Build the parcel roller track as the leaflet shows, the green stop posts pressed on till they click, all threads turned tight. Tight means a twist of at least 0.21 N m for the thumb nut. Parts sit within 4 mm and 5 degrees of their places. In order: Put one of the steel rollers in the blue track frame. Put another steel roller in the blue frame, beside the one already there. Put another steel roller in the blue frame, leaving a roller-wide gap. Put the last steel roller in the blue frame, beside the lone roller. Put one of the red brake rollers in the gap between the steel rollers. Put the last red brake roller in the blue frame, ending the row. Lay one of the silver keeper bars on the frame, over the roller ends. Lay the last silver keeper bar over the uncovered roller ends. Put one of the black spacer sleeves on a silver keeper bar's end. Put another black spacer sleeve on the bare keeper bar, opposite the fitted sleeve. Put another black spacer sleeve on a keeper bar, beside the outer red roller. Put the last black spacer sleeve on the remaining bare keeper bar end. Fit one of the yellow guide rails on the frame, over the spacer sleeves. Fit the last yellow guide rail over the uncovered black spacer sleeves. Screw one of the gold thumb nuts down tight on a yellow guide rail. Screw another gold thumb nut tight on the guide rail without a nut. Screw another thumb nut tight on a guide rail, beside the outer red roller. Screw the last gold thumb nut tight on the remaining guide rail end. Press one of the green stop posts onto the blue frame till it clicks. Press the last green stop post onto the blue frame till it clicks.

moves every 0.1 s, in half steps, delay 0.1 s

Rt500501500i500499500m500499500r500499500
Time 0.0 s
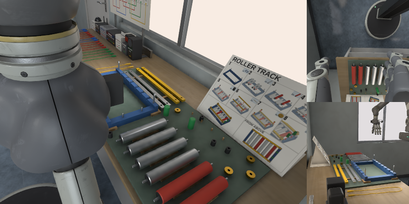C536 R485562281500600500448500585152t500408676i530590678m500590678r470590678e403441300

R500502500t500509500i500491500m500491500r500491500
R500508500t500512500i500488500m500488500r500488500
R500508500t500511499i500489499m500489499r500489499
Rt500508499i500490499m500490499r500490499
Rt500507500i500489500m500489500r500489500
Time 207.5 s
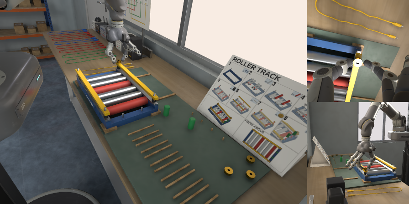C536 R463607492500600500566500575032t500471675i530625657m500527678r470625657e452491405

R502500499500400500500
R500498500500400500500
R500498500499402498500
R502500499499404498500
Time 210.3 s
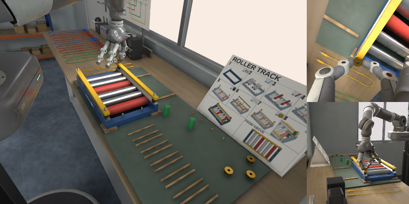C536 R463607492500600500448500415025t500476676i530625657m500524678r470625657e471504400

R502500499500596500500t500514495i500493506m500478491r500493506e461458512
R500498500500600500500i500492506m500480492r500492506
R500498500500598500500t500514495i500492506m500480492r500492506
R502498499500596500500i500492506r500492506
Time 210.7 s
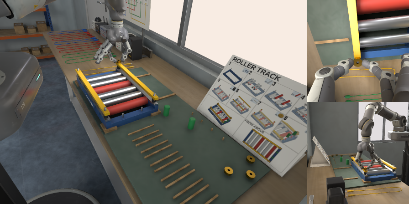C536 R463607492500600500409500458021t500477675i530619662m500521677r470619662e465499402

R500498500500596500500i500492505r500492505
R500498500500598500500i500492505r500492505
R499498498500598500500i500492505r500492505
R499498498500596500500i500492505r500492505
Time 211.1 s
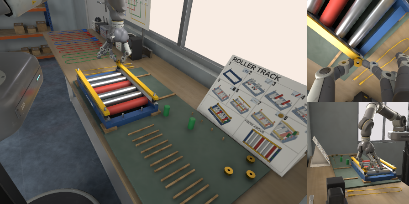C536 R463607492500600500409500541021t500477675i530607670m500521677r470607670e462497403

R500498500502596499500i500492504r500492504
R500498500502596499500
R499496498500598500500e491492502
R500498500501600502500i500496501r500496501
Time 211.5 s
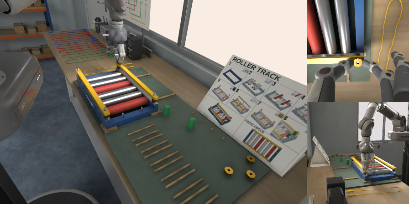C536 R463607492500600500461500592021t500477675i530598675m500521677r470598675e458494404

R500498500501602502500
R500496500500602500500
R500498500500602500500
R500498500500602500500
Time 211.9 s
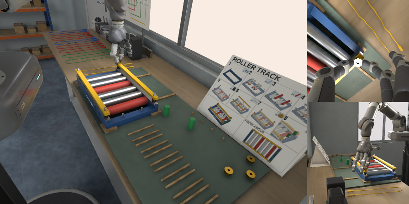C536 R463607492500600500537500593021t500477675i530594676m500521677r470594676e456493405

R500496500500602500500
R498498501502602499500
R500498500502602499500
R500496500500602500500
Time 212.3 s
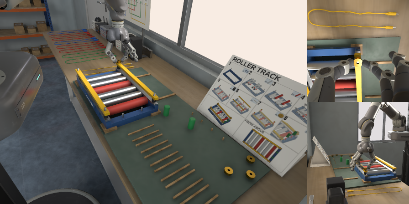C536 R463607492500600500592500539021t500477675i530594676m500521677r470594676e451490406

R501496502500602500500e483496504
R501496502500602500500
R500496500500602500500
R500498500502602499500
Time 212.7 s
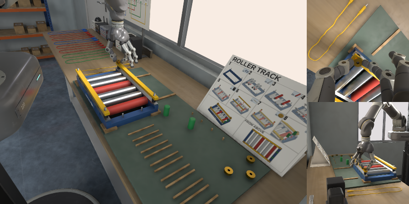C536 R463607492500600500596500471021t500477675i530594676m500521677r470594676e446490408

R500498500500602497500
R501496502500602500500
R503496500500600500500
R502496499500600500500
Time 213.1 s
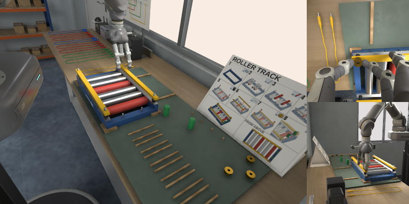C536 R462607492500600500537500407021t500477675i530594676m500521677r470594676e440489410

R502496499499598498500e478500505
R502496499499562498500
R502496499500522500500
hold
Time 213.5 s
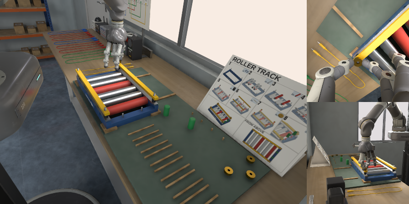C536 R462607492500600500475500403021t500477675i530594676m500521677r470594676e435489411

hold
R502496499500496500500t500511496m500483494
Rt500504499m500494498
R502496499500498500500t500499500m500501500
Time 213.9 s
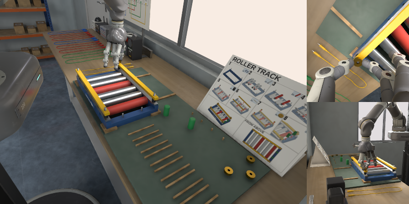C536 R462607492500600500472500404021t500477675i530594676m500521678r470594676e436489411

R502498499500494500500t500498500m500502500
R499498498500478500500t500497500m500503500
R499500498500458500500t500497500
R499502498500430500500t500497500i500507497r500507497
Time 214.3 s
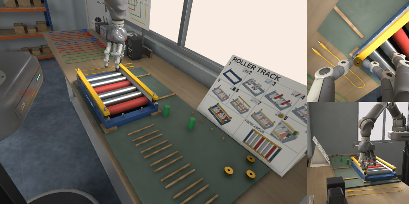C536 R463607492500600500480500402026t500475675i530594676m500524678r470594676e436489411

R499502498500406500500t500497500i500515492m500501500r500515492
R500500500500396500500i500522488m500501500r500521488
R500498500500394500500i500519488m500501500r500519488
R500500500500394500500i500514490r500515489
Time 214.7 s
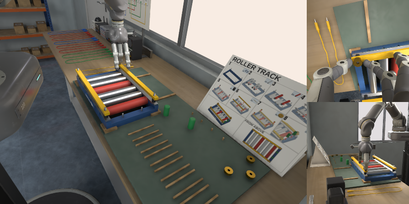C536 R463607492500600500544500410031t500472676i530609669m500526678r470608669e441489409

R499500498500394500500t500499500r500509493
R499500498500394500500r500506495
R502498499500394500500i500504496
R500500500498396501500e532510491
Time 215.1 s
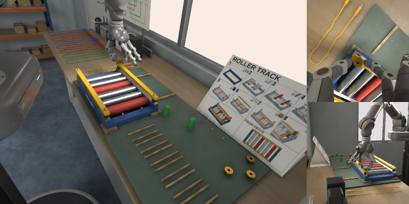C536 R463607492501600500596499472032t500471676i530622660m500527678r470623658e446489408

R500500500498400501500i500503497
R502500499501400502500i500505496
R499498498501400502500
R500498500500400500500i500503497
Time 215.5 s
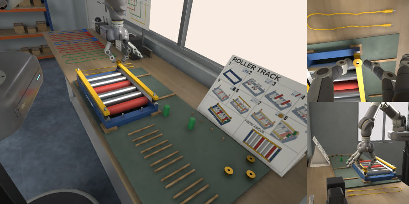C536 R463607492500600500587500549032t500471676i530622659m500527678r470624657e452491406

R500500500500400500500
R500502500500400500500
R502500499500400500500
R500498500500400500500
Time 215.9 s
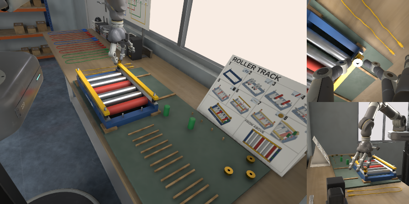C536 R463607492500600500527500596032t500471676i530625657m500527678r470624657e456492404

R500498500499402498500e523516493
R500500500499404498500
R502500499500404500500
R500498500500404500500
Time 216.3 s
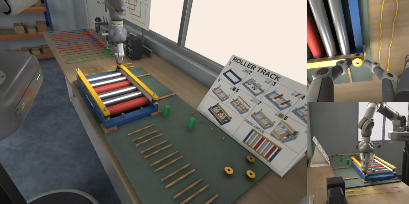C536 R463607492500600500453500588032t500471676i530625657m500527678r470624657e461495403

R499500498500404500500
R500502500500404500500
R500500500500406500500
R500498500500406500500e513512497
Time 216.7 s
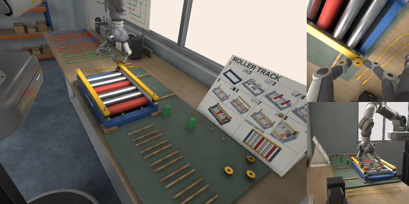C536 R463607492500600500405500532032t500471676i530625657m500527678r470624657e463497402

R500500500500404500500
R502500499500404500500
R500500500500430500500
R500500500500470500500
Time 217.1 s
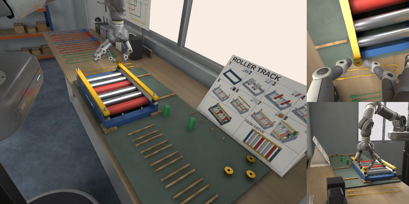C536 R463607492500600500405500469032t500471676i530625657m500527678r470624657e466499401

hold
hold
Rt500504500m500495500
R499500498500504500500
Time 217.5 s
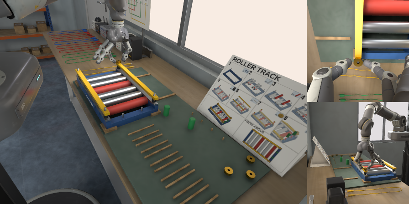C536 R463607492500600500415500448032t500471676i530625657m500526678r470624657e466499401

Rt500504500m500495500
R500498500500506500500t500504500m500495500
R500498500500522500500t500504500m500499500
R500500500500542500500t500501500m500500499
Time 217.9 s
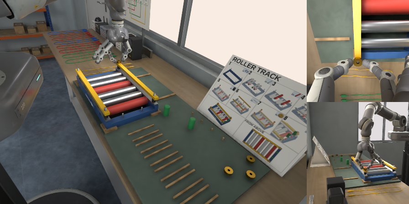C536 R463607492500600500412500453024t500475676i530625657m500522679r470624657e466499401

R500500500500566500500t500504499i500498502m500490497r500498502e496496501
R500500500500586500500t500509496i500493506m500481493r500494505
R500500500500596500500t500513495i500493506m500476491r500493506
R500500500500598500500t500513495i500492506r500492506
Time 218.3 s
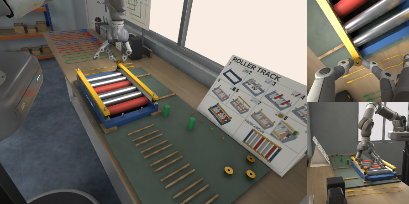C536 R462607492500600500400500506021t500476675i530621660m500521678r470621660e464498402

R502498499500598500500t500513495i500492506r500492506e493494504
R502498499500598500500i500492506r500492506
R502498499500598500500i500492505r500492505
R500498500500596500500i500492505r500492505
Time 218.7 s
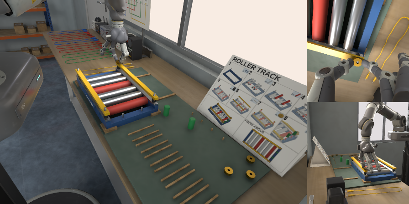C536 R463607492500600500425500567020t500477675i530613666m500520678r470613666e462496403

R500498500500596500500i500492505r500492505
R499498498500598500500i500492505r500492505
R499498498500598500500i500492504r500492504e491492502
R499498498500596500500
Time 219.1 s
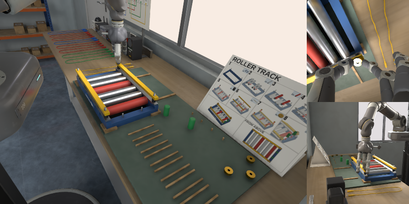C536 R463607492500600500501500600020t500477675i530602673m500520678r470602673e458494404

R499500498501598502500i500496502r500496502
R499498498502598499500i500496502r500497501
R499498498500598500500
R500498500500590500500
